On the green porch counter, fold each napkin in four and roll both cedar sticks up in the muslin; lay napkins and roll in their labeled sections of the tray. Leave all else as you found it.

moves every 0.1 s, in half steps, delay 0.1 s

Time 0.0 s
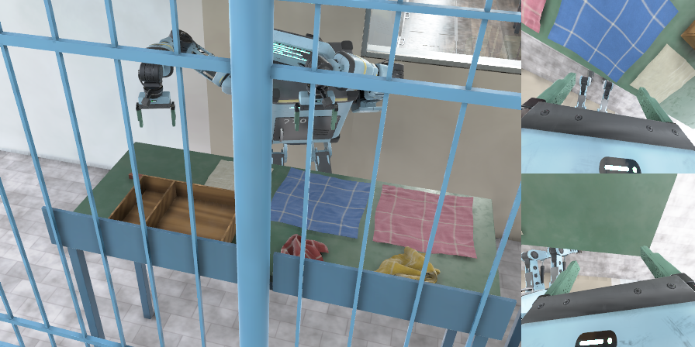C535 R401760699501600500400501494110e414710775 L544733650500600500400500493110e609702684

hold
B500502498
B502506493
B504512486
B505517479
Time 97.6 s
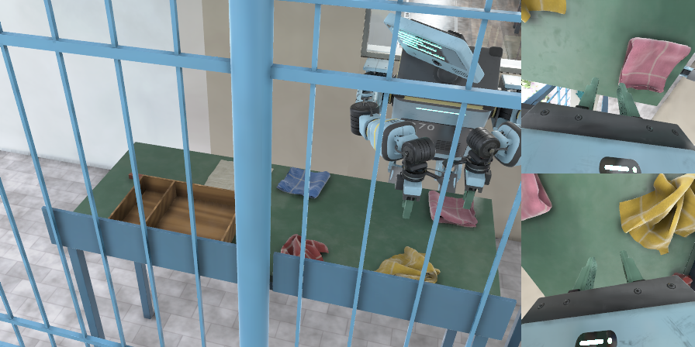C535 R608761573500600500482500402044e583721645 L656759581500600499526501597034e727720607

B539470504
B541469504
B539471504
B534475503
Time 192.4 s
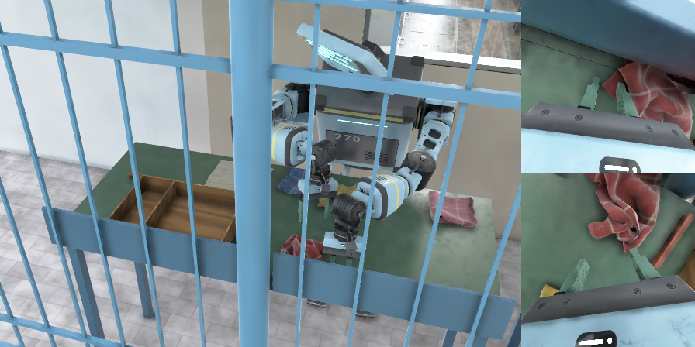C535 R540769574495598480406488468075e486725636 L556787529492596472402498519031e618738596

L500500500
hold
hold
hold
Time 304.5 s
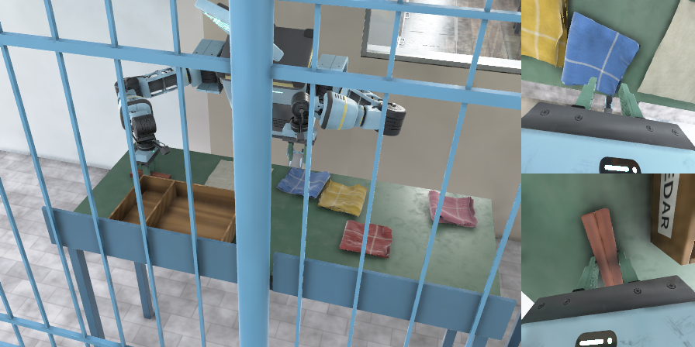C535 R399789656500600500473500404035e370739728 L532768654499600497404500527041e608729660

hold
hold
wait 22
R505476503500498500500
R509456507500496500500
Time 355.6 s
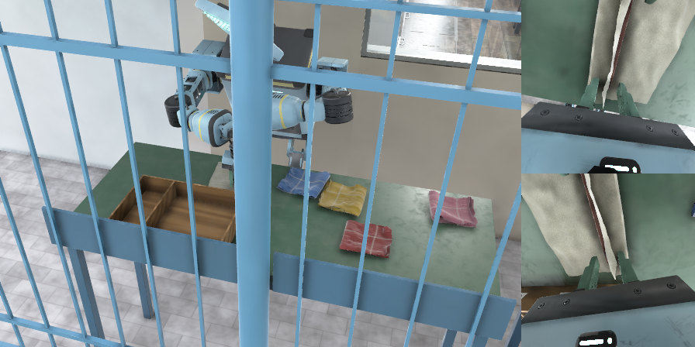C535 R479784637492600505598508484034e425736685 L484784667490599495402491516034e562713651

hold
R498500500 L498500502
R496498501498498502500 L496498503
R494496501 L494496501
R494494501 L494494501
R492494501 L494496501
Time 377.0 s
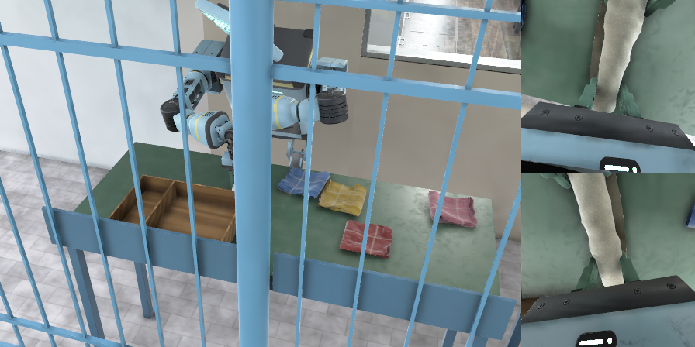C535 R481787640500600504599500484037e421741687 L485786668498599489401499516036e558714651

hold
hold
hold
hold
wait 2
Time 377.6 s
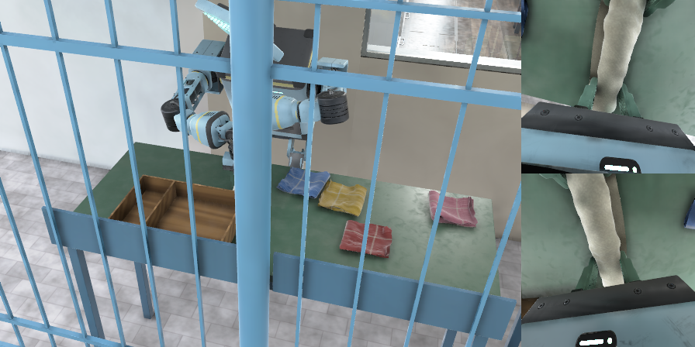C535 R481787640500600504599500484037e422741687 L485786668498599489401499516037e558714651

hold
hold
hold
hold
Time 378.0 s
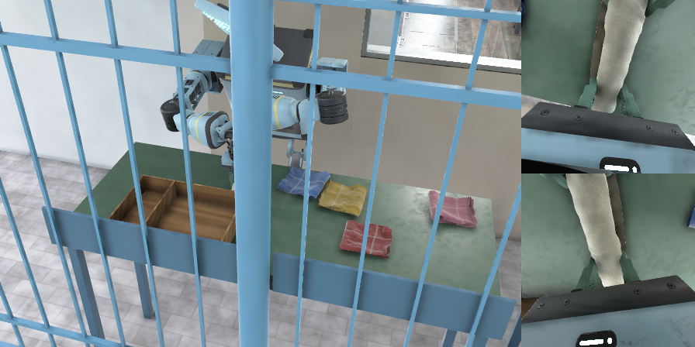C535 R480787641500600504599501484037e421741687 L485786668497599489401499516037e558714651

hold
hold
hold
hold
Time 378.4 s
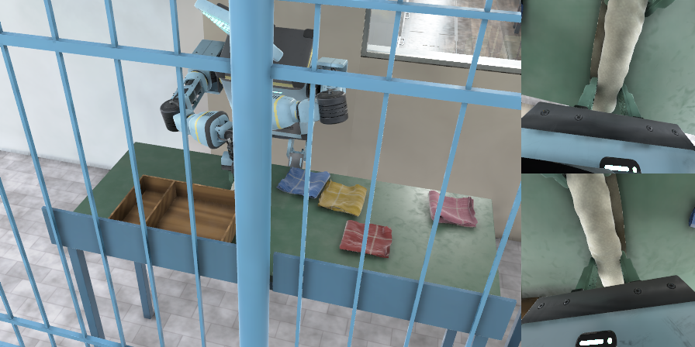C535 R480787641499600505599501484037e421741687 L484786668497599489401499517037e558714651

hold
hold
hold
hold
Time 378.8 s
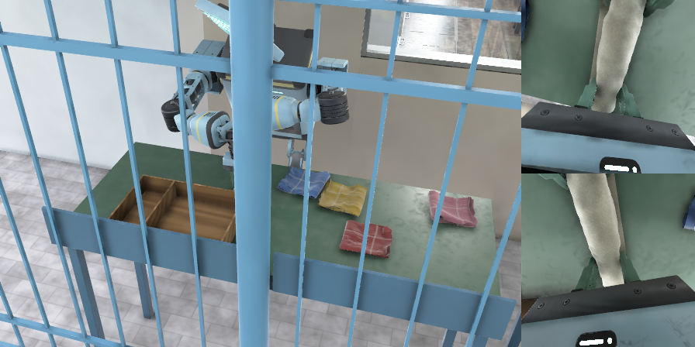C535 R482787640501600504599500484037e422741687 L486787667498599489401500516037e558713651

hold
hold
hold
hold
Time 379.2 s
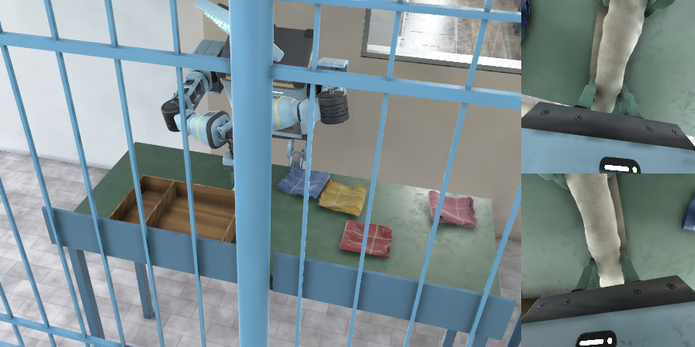C535 R482786640501600504599499484037e421742687 L486787667499599489401500516036e558713651

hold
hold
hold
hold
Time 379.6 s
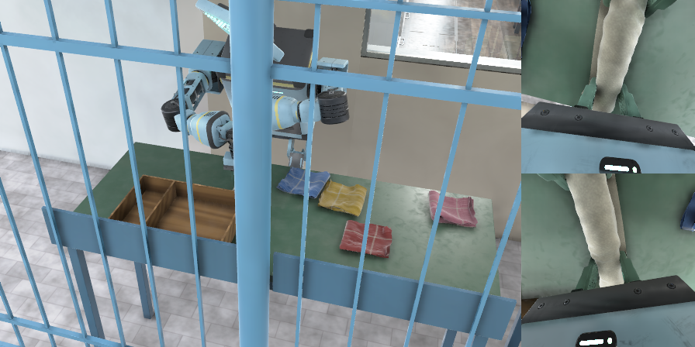C535 R482786640501600504599499485037e422742687 L486787667499599489401500516037e558713651

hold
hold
R488500500 L494498499
R488488498 L491486497502502502500
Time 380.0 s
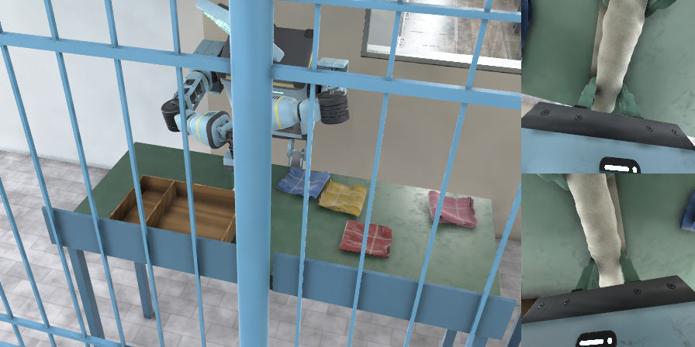C535 R483786640502600504599499485037e422742687 L487786667499599489401501516036e558713651

R486476498500504502500 L490474498500504502500
R499468496e500478498 L501466494
R502464498500502500500e502474498 L503464493500502500500
R500472498500502500490 L501470496
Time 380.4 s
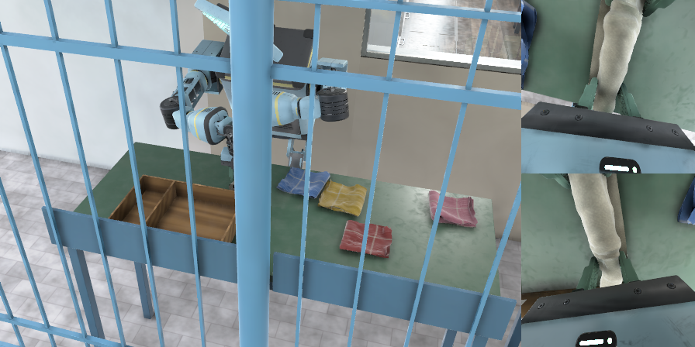C535 R480781639501600504598500482035e421738687 L485781667498599490402500517036e558711651

R498484500 L499484496
hold
L500500498
hold
hold
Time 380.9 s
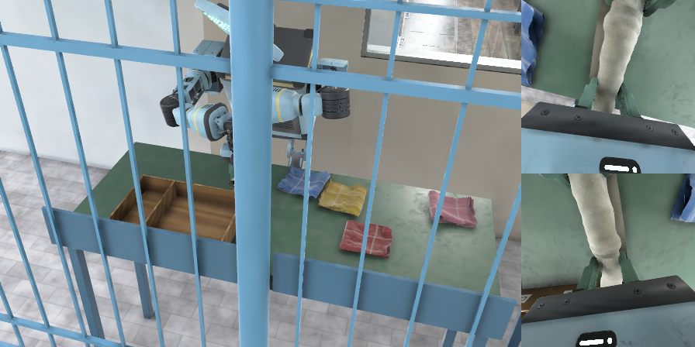C535 R480778639501600503598500481035e421736686 L486778666498600490402500518036e559709652

hold
hold
hold
hold
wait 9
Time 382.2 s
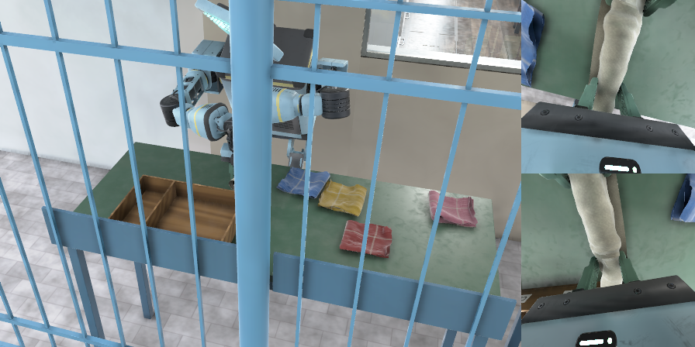C535 R480778639501600504598500482035e421736686 L485778666498600490402500518036e559709652

hold
hold
hold
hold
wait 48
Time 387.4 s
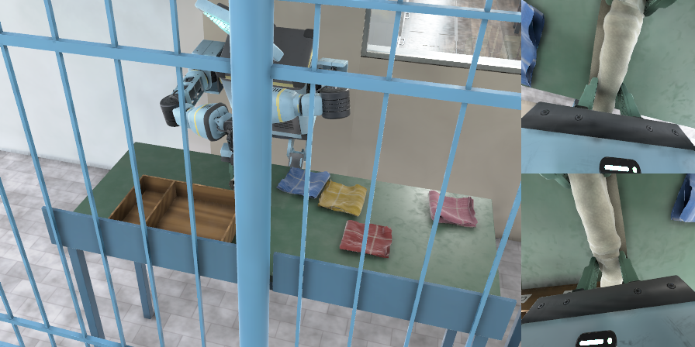C535 R480778639501600504598500481035e422736686 L485778666498600490402500518036e559709652

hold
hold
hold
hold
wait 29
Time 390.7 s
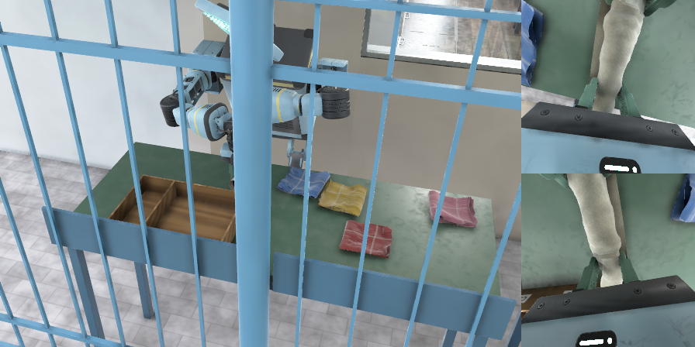C535 R480777639501600504598500482035e422736686 L485778666498600490402500518036e559709652

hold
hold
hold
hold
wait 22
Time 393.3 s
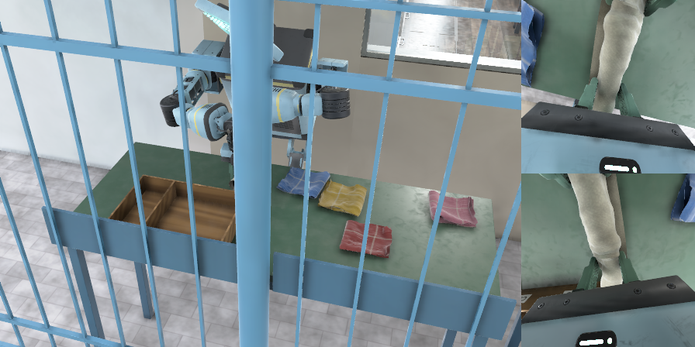C535 R480777639501600504598500481035e422736686 L485778666498600490402500518036e559709652

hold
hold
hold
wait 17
R491488497502502500500 L493486493498504500500
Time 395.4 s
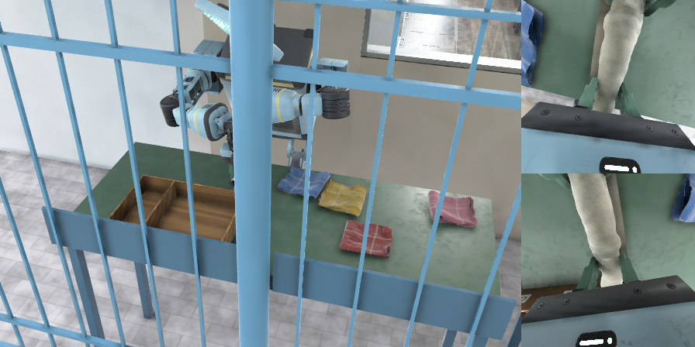C535 R480777639501600504598500481035e422736686 L485778666498600490402500518036e559709652

R481474493502504500500 L486472488498506500500
R474466490500506500500 L480464487498506502500
R472466490500506502500e488470504 L477466485500508502500
R470468487500506500500e486462504 L477468481500508500500
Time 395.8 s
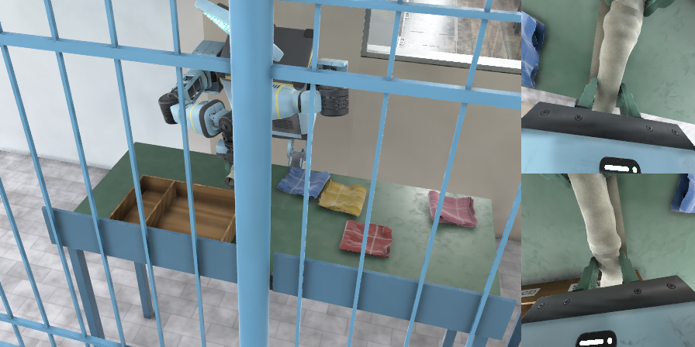C535 R476772637501600504598500478035e420733687 L482772664498599490402500522036e558708652

R467472485500508500500e486466504 L475472480498508500500
R461478482500508500500 L468478477498508500500
R456482479500508500500 L463482473500510500500
R452484475500510500500 L459484468500510500500
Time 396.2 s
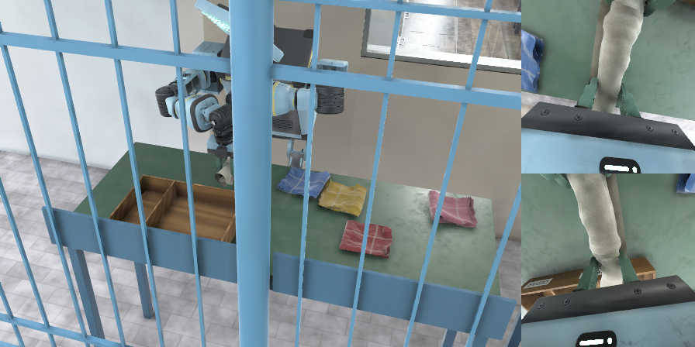C535 R469766633501600504596500472035e418727687 L477766660497600490404500528036e554706653

R447486472502510500500 L456486464498510502500e467496507
R447488470502510500500 L454488463498510502500
R447490470500508500500 L456492462498510502500
R449496470500508500500 L456496462498508502500
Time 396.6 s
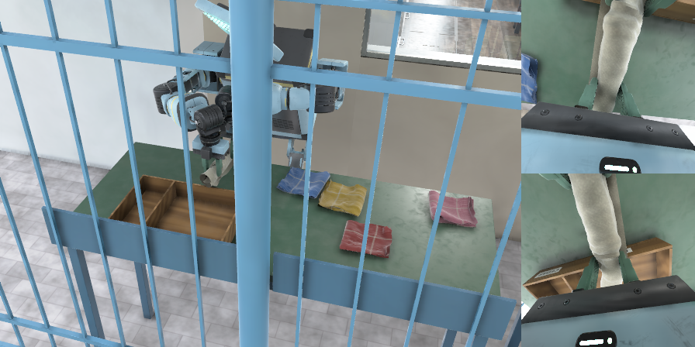C535 R458764627501600504594500465035e416725688 L467763653497600491406500535036e547706655

R451498469500508500500 L458498464498508500500
R453500473500506502500 L460500466498508500500
R457500474500506502500 L462500467498506502500
R462500476500506500500 L467500469498506502500
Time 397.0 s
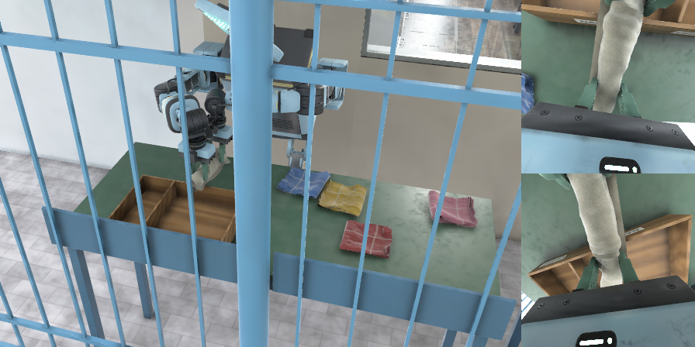C535 R447763620501600504592500460035e417724688 L459763646496600491409500540036e538709656

R464500477500506500500 L469500470498506500500
R466500477502504500500 L469500472498506500500
R469500481502504500500 L472500476
R482500489 L483502484
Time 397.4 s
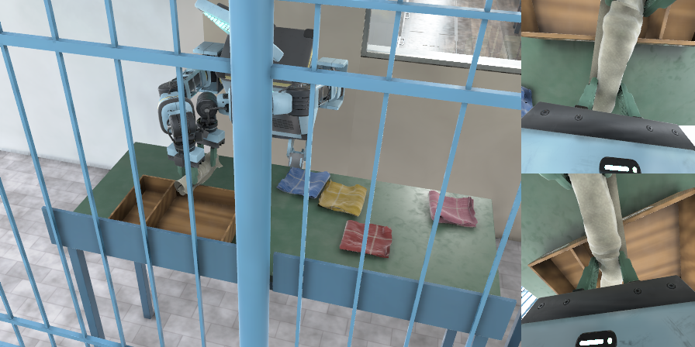C535 R440763615502600504590500456035e421723687 L452763640496600491410500544036e531711659

L495502493500502502500
R500500502
hold
hold
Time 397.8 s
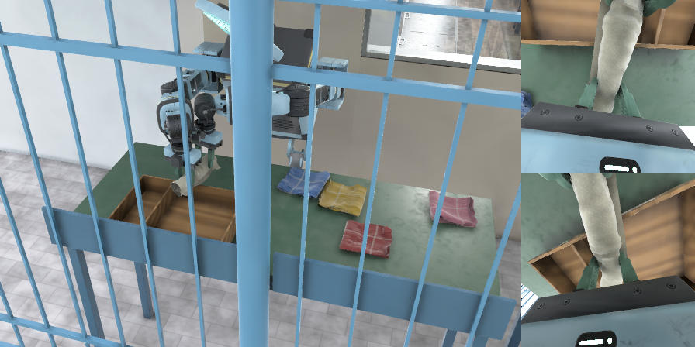C535 R438763614502600503589500455035e423722686 L451763638495600491411500545036e528712660

hold
hold
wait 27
B500499500
B501497501
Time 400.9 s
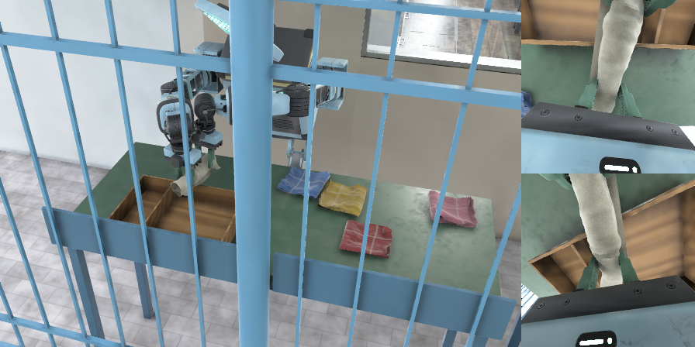C535 R438763614502600503589500455035e423722686 L451763638495600491411500545036e528712660

B501496502
B502495502
B502493502
B503492503
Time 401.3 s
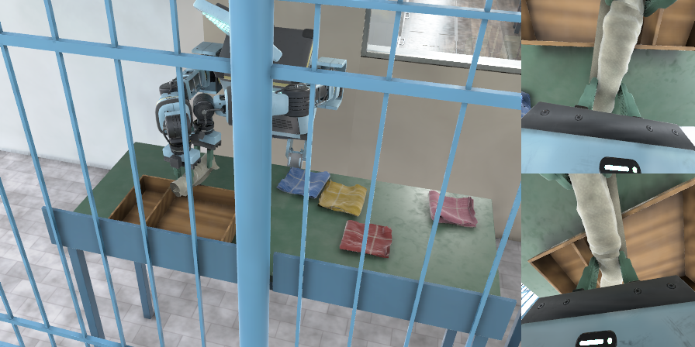C535 R437763613502600503589500455035e421722686 L450763638495600491411500545036e527712660

L498500500 B503492504
B503491504
B503490504
L500500500498500500500 B503490504
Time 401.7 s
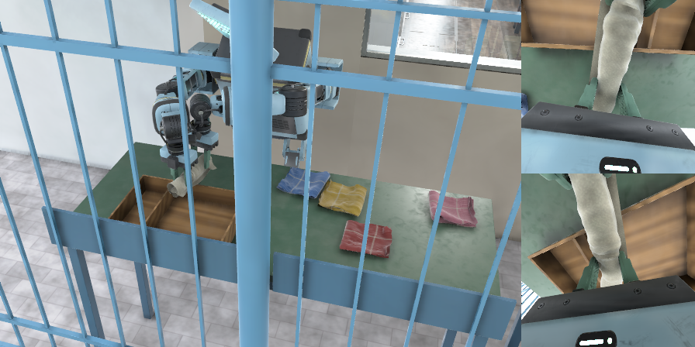C535 R435763612502600503590500456035e418722685 L447763637495600491410500544036e525712660

B503490504
L500500498 B503491503
B503491503
B503492503
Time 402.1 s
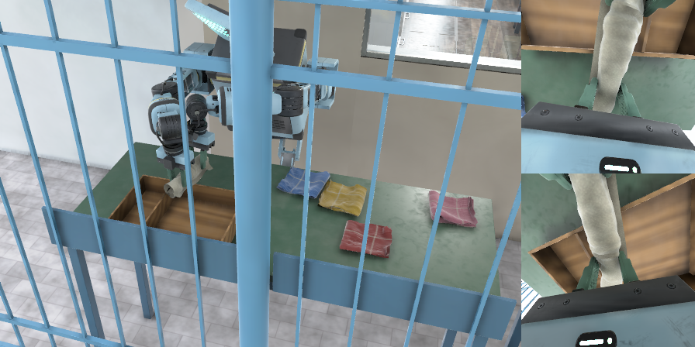C535 R432763611502600503590500457035e415722684 L444763637496599491410500543036e521712660

B503493503
B502494503
B502495502
B501496502
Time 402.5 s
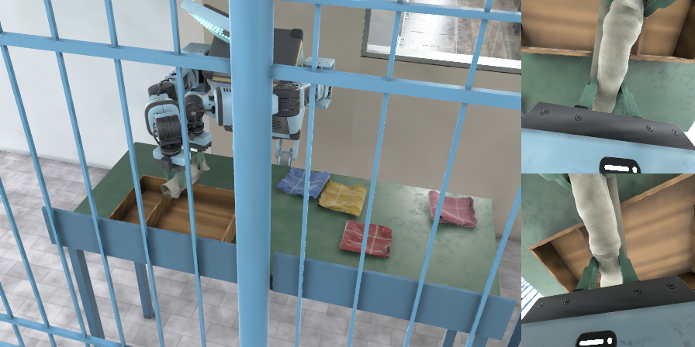C535 R430763610502600504591500458035e412722683 L442763636496599491409500542036e519712660

hold
hold
B501499500
B501498501
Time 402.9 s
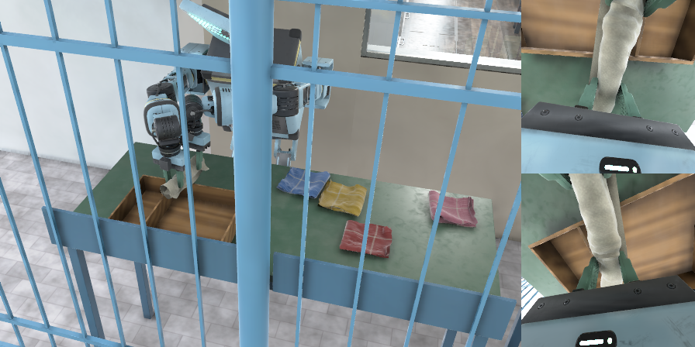C535 R430763610502600504591500458035e412722682 L441763636496599491409500542036e518712660

B501496501
B502494502
B502493503
B502493503
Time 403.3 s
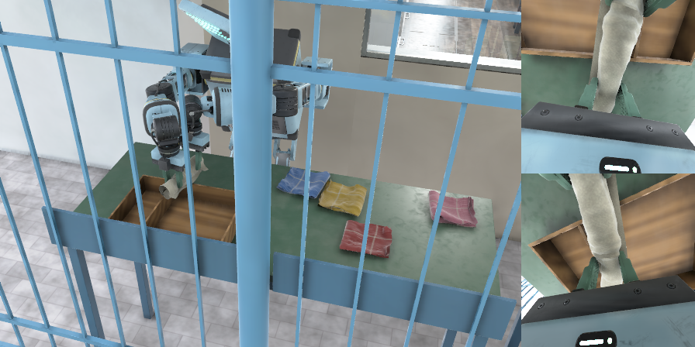C535 R429763610502600504591500459035e410722682 L440763635496599491409500541036e517712660

B503492503
B503491503
B503490504
B503490504
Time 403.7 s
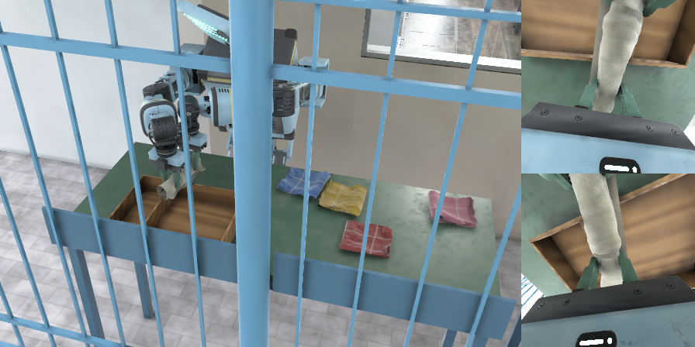C535 R427763609502600504591500460035e407722681 L438763634496599491409500541036e514712660

B504490504
B504491504
B503491504
B502491503
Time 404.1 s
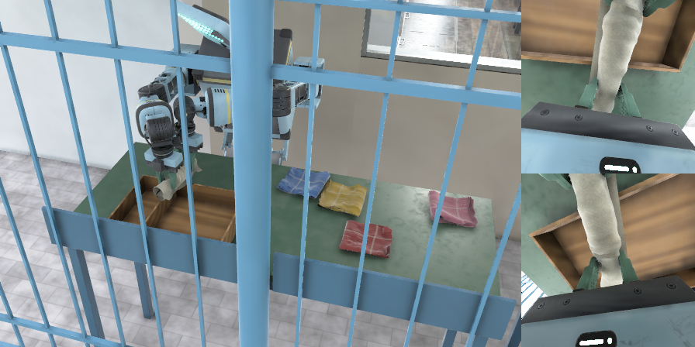C535 R424763608502600504592500461035e404722679 L435763633496599491408500539036e511712659

B502492503
B502494503
B502495502
B502496501
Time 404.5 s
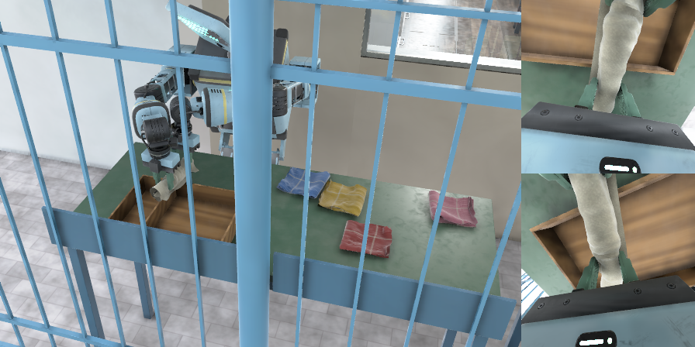C535 R422763607502600504592500462035e401722678 L433763633496599491408500539036e508712659

B501497501
hold
B500499501
B501498501
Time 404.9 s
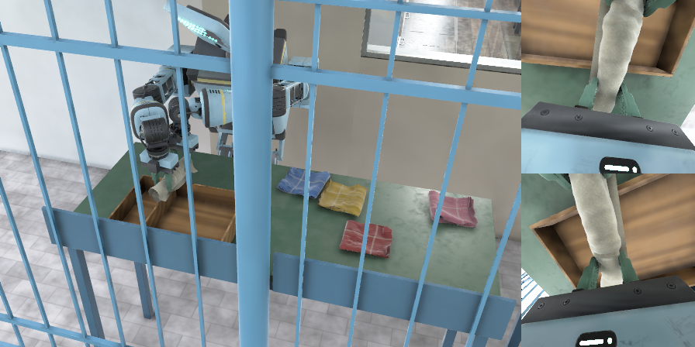C535 R421763606502600504592500462035e400722678 L432763632496599491408500538036e507712659

B501497501
B502496501
B502494502
B502493503
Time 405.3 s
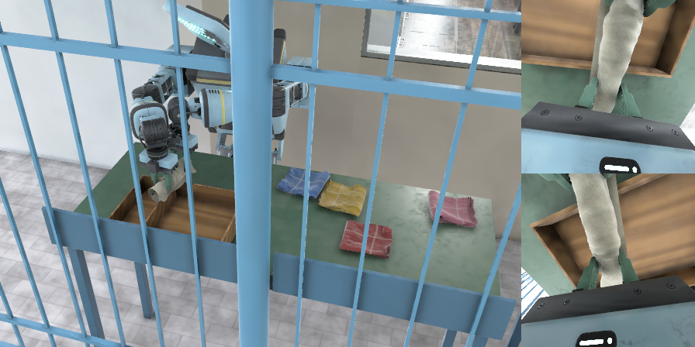C535 R421763606502600504593500462035e399722677 L431763632496599491408500538036e507712659

B503492504
B503491504
B503490504
B503490503
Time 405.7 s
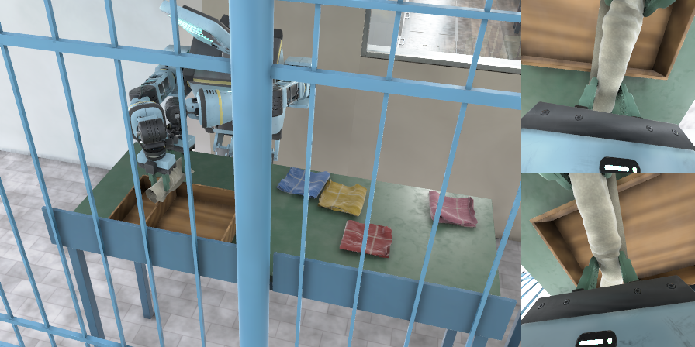C535 R419763605502600504593500463035e397722676 L429763631496599491407500537036e504712659

B503490503
B503491504
B503491504
B503491504
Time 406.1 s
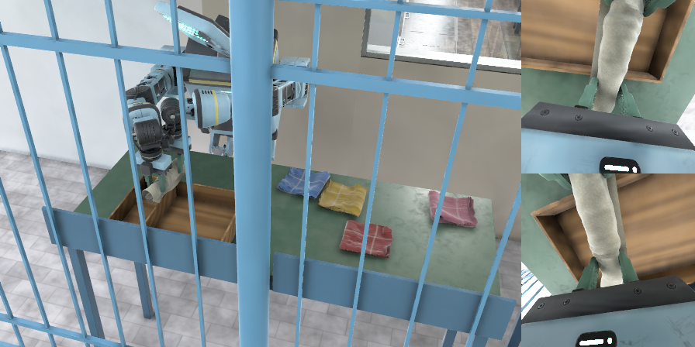C535 R416763604502600504593500464035e393722675 L426763630497599491407500536036e501712659

B503492503
B503493503
B502494502
B501496502
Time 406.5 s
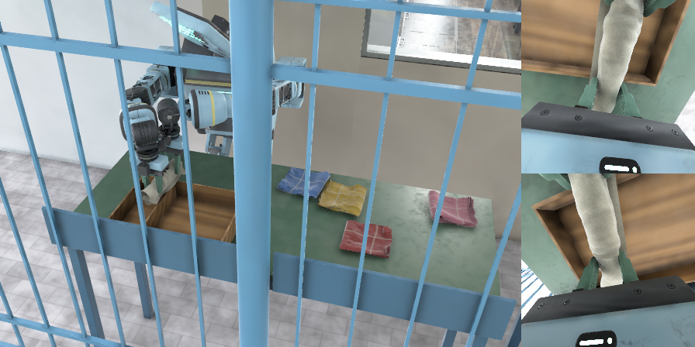C535 R414763603502600504594500465035e390722673 L423763629497599490406500535036e498712658

B501497501
hold
hold
B500499501
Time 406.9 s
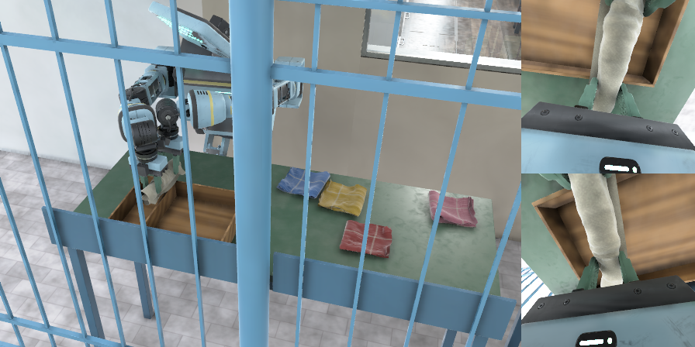C535 R413763602502600504594500465035e389722673 L422763628497599490406500535036e497712658

B501497501
B502495502
B502494502
B502493503
